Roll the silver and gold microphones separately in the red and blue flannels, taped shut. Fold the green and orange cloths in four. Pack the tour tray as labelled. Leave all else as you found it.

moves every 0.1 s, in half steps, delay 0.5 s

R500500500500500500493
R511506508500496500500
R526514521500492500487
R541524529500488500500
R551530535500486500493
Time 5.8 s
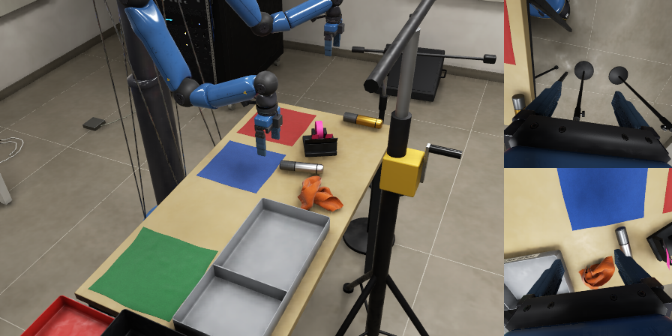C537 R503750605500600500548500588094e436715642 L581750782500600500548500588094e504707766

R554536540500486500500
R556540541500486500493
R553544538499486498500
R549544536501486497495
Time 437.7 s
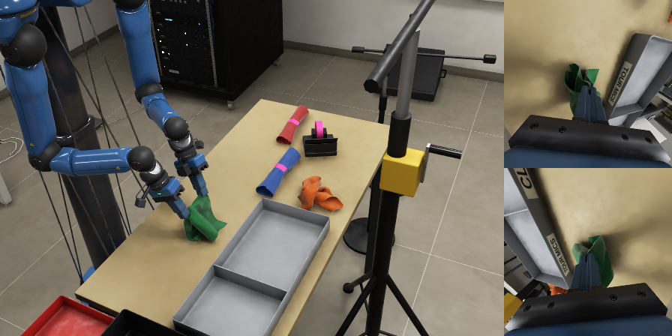C537 R435769547542590492420541544002e333722572 L448769570528591468580460456003e399723662

R467498519504500509500 L467498519505500511500
R468500516504498509500 L471500517505500511500
R471502514504498509500 L471500514504500509500
R477500512504500509500 L475500513505500506500
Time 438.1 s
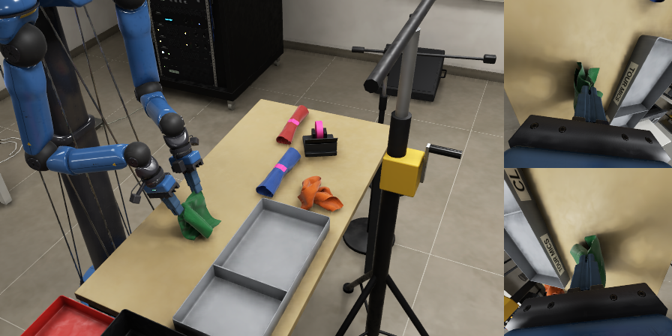C537 R430767550539592494419537545002e331722572 L443767573525592470581463455003e399723664

R482500509504500507500 L483500511505500506500
R491500504 L492500506
R496500502
hold
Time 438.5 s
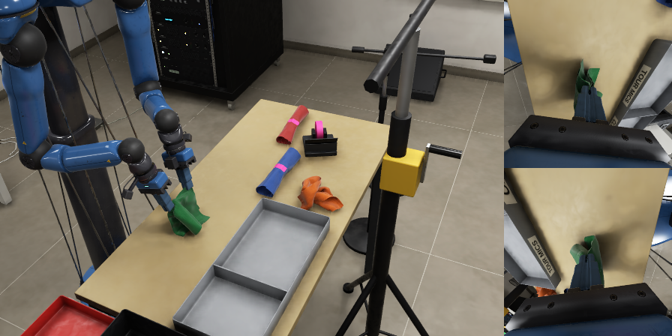C537 R423767554532595498416530546002e326721573 L435767577518595474584471454003e398723667

hold
hold
R493504504502500504500 L493504504502500504500
R484510508504500509500 L484508508504500507500
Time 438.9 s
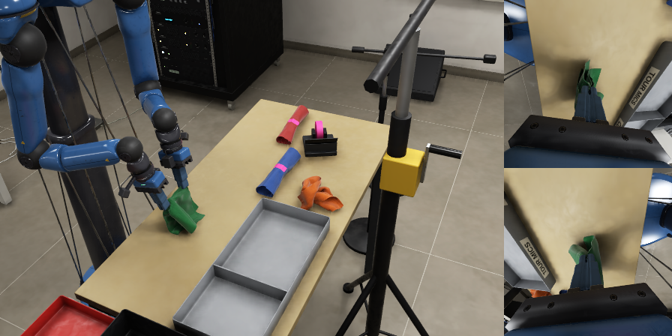C537 R419767556528596500415525546002e325721573 L431767579514596476585476453003e397723668

R477514512506500513500 L477514512505500511500
R475516513506500513500 L473518513507500514500
R472520512506500513500 L473520513507500514500
R471522513507500514500 L473520513507500514500
R473522513509500513500 L473522513506500513500
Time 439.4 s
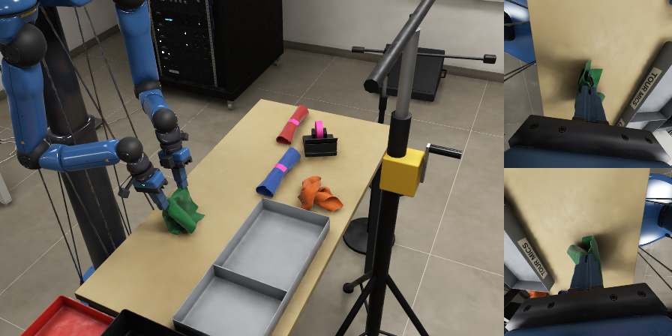C537 R418768557526597501414523547002e325721573 L430767580512597477586478453003e397723668

R475524513508500512500 L475524513506500513500
R476526510505500511500 L475526513508500512500
R475528513505500511500 L475528513507500510500
R475528513505500511500 L476528510505500511500
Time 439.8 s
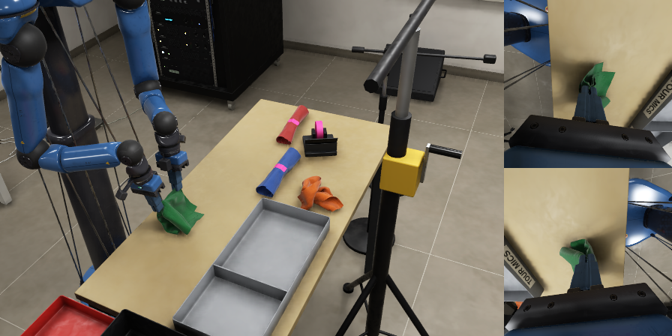C537 R412772559517598506413512548002e324720573 L425772583503598482587489452003e397723668

R477528512505500511500 L477528512505500511500
R479528511504500509500 L479526511504500509500
R479528511504500509500 L477526512504500509500
R479526511504500509500 L479528513504500509500
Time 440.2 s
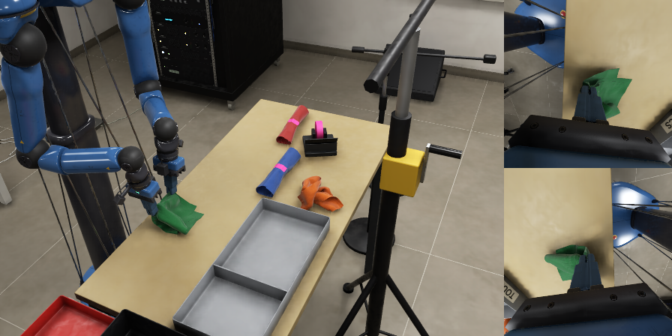C537 R406777562508599511412501548002e324720574 L419777586494599488588499452003e397723669

R480524510504500507500 L480526510504500507500
R482522509503500505500 L484522508503500505500
R487516506502500504500 L487516506503500505500
R492508502 L493508504
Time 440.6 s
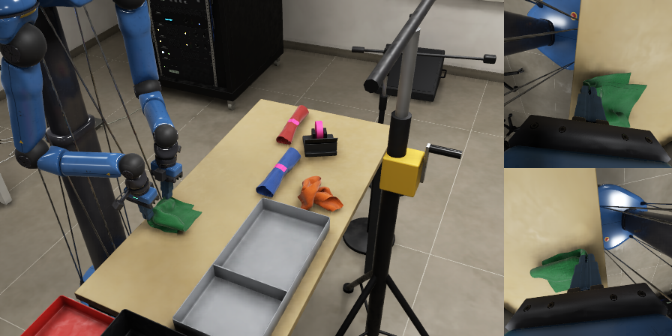C537 R401784565500599515413493548002e323720574 L414784588487599491587508452003e397723669

hold
R500500500
hold
hold
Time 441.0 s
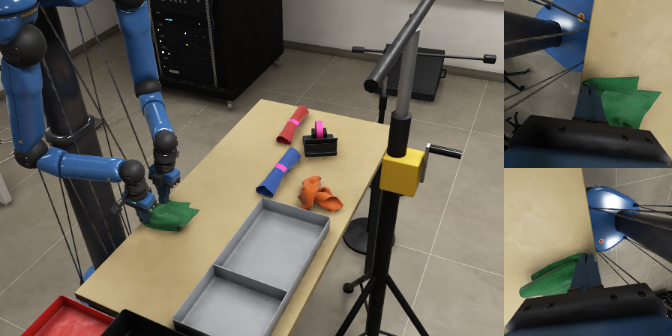C537 R397789567495598518413487548002e323720574 L410789590482598494587513452003e397723670

B492501500
B480501501
R496498502500500500500 B473500501
B480500500
hold
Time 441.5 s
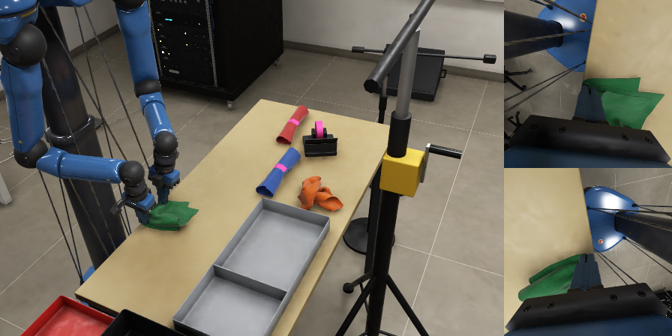C537 R397790567495598518413487548002e322720574 L409790590481598494587514452003e397723670

hold
L514504493
hold
hold
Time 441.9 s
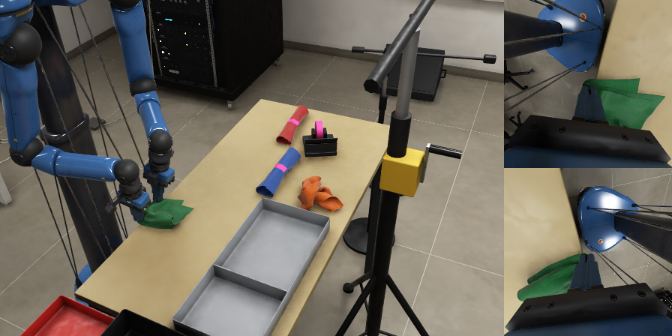C537 R392790570494598518413486548002e317720577 L404790593480598495587515453003e391723673

R491498504
hold
hold
hold
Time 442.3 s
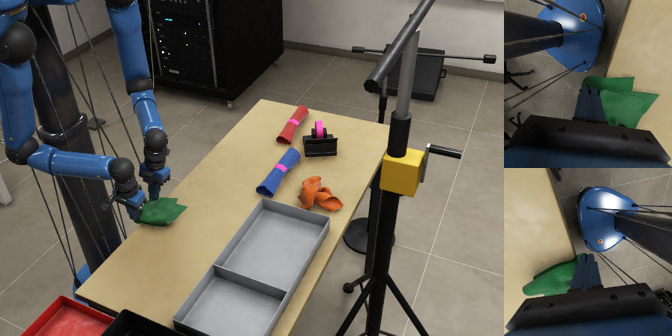C537 R389790571495598518413486548002e315720578 L402790595481598494587514453003e389723674

hold
hold
hold
hold
